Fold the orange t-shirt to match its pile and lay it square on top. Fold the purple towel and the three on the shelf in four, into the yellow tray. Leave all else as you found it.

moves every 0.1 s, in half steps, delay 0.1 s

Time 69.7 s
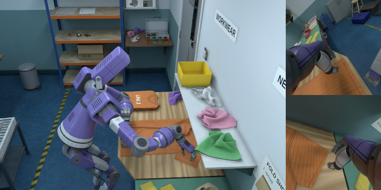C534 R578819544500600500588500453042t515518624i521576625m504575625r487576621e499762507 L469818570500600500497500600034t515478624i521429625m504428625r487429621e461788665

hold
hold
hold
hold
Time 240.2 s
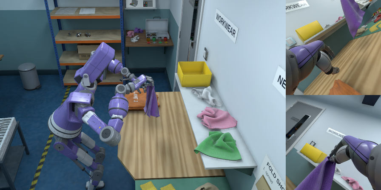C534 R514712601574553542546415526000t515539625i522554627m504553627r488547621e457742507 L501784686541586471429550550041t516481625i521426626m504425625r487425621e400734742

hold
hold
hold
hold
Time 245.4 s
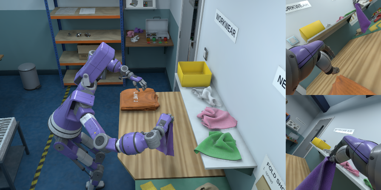C534 R538735531539560570529420552000t516539625i522554627m504553627r488547621e448750502 L499784693541586471429550550041t516481625i521426626m504425625r487425621e396733741

R507550484496490504500 L498500508
R500550500494492504500 L498500508e496510500
R491550522492494504500 L496500508
R484550539490494503500 L496500508
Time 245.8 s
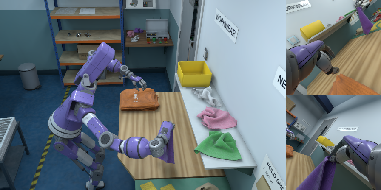C534 R539746529533563571526422557000t516539625i522554627m504553627r488547621e455750506 L498784695541586471429550550041t516481625i521426626m504425625r487425621e395734741

R477552555490496505500 L496502508
R473550563492496504500 L498500508
R470552569492496504500 L498500508
R473550563492496504500 L498500508e496508500
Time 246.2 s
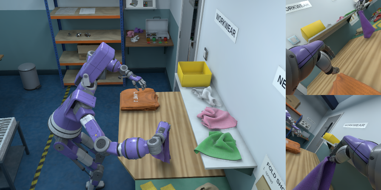C534 R534757540529568567526427563000t516539625i522554627m504553626r488547621e448757503 L497785697541586471429550550041t516481625i521426626m504425625r487425621e393734741

R484530539 L498500506
R493512516
hold
hold
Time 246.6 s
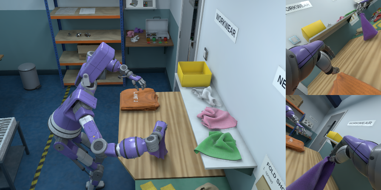C534 R531762547527571565527429565000t516539625i522554627m504552626r488547621e443760501 L497785698541586471429550550041t516481625i521426626m504425625r487425621e392735741

hold
hold
R489520525494500500500 L500500502
R479542553486500499500 L498500506
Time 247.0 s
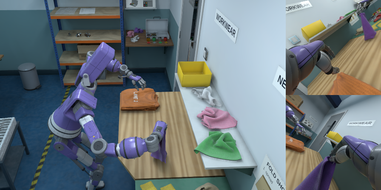C534 R531762547527571565527429566000t516539625i522554627m504552626r488547621e443760501 L497785697541587471429550550041t516481625i521426626m504425625r487425621e392735741

R472552567484500501500 L496500508
R470552571484500501500 L495500510
R468554572484502501500 L498500508
R468552574484502499500 L498500508
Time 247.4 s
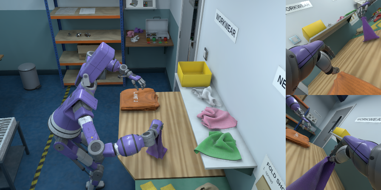C534 R525773561527578557527438573000t516539625i522554627m504552626r488547621e438761499 L496785699541586471429550550041t516481625i521426626m504425625r487425621e392735741

R468552574484500499500 L498500508
R468552574484500499500 L498500508
R468550574484502501500e506498502 L498500508
R468548572484502501500e512496505 L496500508e492506500
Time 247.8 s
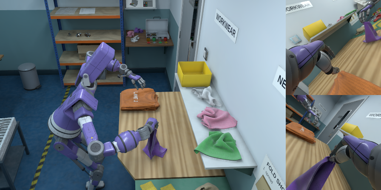C534 R518785576527584547528447580000t516539625i522554627m504552626r488547621e437762499 L496785701541586471429550550041t516481625i521426626m504425625r487425621e391735741

R470546571484500499500 L496500508e490510499
R470548569484500499500 L498500508
R472544567486500499500 L498500508
R473544565486502499500 L498500506
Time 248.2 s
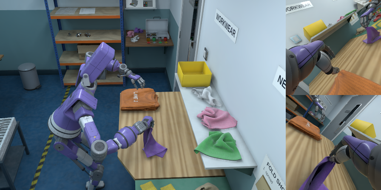C534 R512795591527589536529456585000t516539625i522554626m504552626r488547621e440763500 L495785702541587471429550550041t516481625i521426626m504425625r487425621e390736741

R475542563486502499500 L498500506
R475542561484502501500 L498500506
R477542561484502501500 L498500508
R477542559486504499500 L498500508
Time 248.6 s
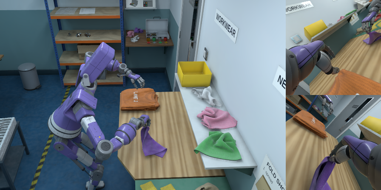C534 R507804603528592526530466589000t516539625i522554626m504552626r488547621e446768506 L494784704541586471429550550041t516481625i521426626m504425625r487425621e389736741

R477538557486504497500 L498500506
R479536553486504499500 L498500506
R479534553486502499500 L498500506
R479536551486502499500 L498500506e494508500
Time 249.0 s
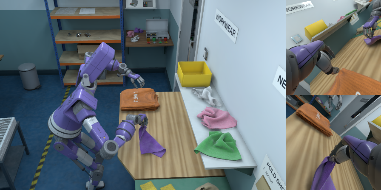C534 R503811614529594518532473591000t516539625i522554626m504552626r488547621e452777515 L494784705541587471429550550041t516481625i521426626m504425625r487425621e388736741

R479534549488502499500 L496500506e492512500
R482530543488502499500
R482528541488502499500 L498500504
R484528541488502499500 L498502504
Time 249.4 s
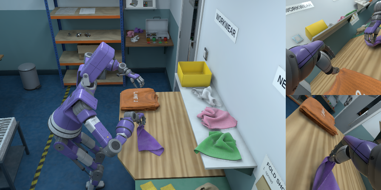C534 R498819624529595507533483593000t516539625i522554626m504552626r488547621e455784526 L493784706541586471429550550041t516481625i521426626m504425625r487425621e387737740

R484526537488502499500 L498500506
R484522535490502499500 L498500506
R486522531490504497500e512516541
R488520529490504497500 L500500504
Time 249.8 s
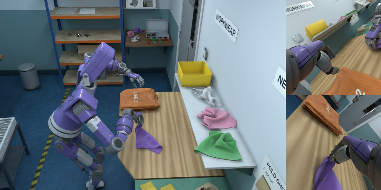C534 R495824632529596500535490593000t516539625i522553626m504551626r488547621e458790535 L493785707541587471429550550041t516481625i521426626m504425625r487425621e387737740

R489518527490502497500 L500500504
R489516525492502498500 L498498506
R489516523492502498500 L498500504
R489514521492502500500 L500500504
